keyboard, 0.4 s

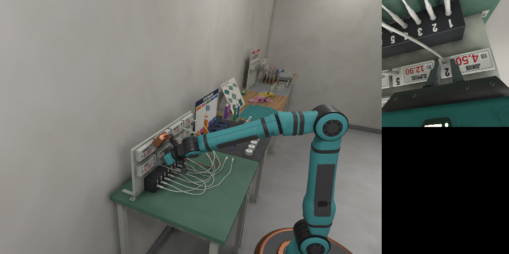R -130 650 1061, -72 60 35, -44 0 -90, 24. Base. Camera 795, 2 39 92, 100 -5 0

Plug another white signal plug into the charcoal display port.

> d62 r28 s13 k5 e7 l8
